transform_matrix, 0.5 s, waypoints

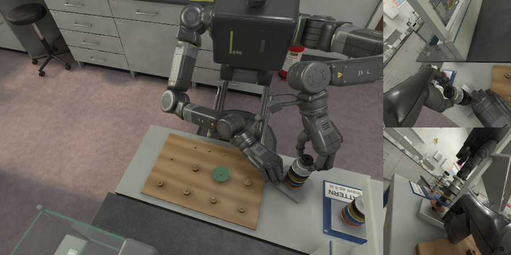R 550 170 824, 39 50 -77, 46 62 64, 0, tips 21 44 80, 17 48 124, 6 43 74, -10 40 66, -22 39 60. L 540 214 954, 0 -1 -100, -73 -68 0, 28, tips 15 -25 124, 24 -68 126, 6 -68 125, -10 -41 66, -21 -39 59. Base. Camera 925 40 1513, -58 -21 -78, -28 96 -5
right matrix: -0.796 0.465 0.389 0.550 0.606 0.616 0.503 0.170 -0.006 0.636 -0.772 0.824; gripper: 0.000; thumb: 0.021 0.044 0.080; index: 0.017 0.048 0.124; middle: 0.006 0.043 0.074; ring: -0.010 0.040 0.066; little: -0.022 0.039 0.060
left matrix: 0.679 -0.734 0.004 0.540 -0.734 -0.679 -0.007 0.214 0.008 0.002 -1.000 0.954; gripper: 0.028; thumb: 0.015 -0.025 0.124; index: 0.024 -0.068 0.126; middle: 0.006 -0.068 0.125; ring: -0.010 -0.041 0.066; little: -0.021 -0.039 0.059
base: 0.000 0.000 0.000

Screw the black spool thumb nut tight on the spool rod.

right matrix: -0.794 0.479 0.375 0.550 0.608 0.629 0.484 0.168 -0.004 0.612 -0.791 0.807; thumb: 0.022 0.044 0.080; index: 0.021 0.029 0.116
left matrix: 0.748 -0.664 -0.002 0.540 -0.664 -0.748 -0.003 0.214 0.000 0.003 -1.000 0.954; gripper: 0.010; thumb: 0.017 -0.043 0.119; index: 0.023 -0.058 0.123; middle: 0.006 -0.059 0.122; ring: -0.010 -0.041 0.063; little: -0.021 -0.039 0.056
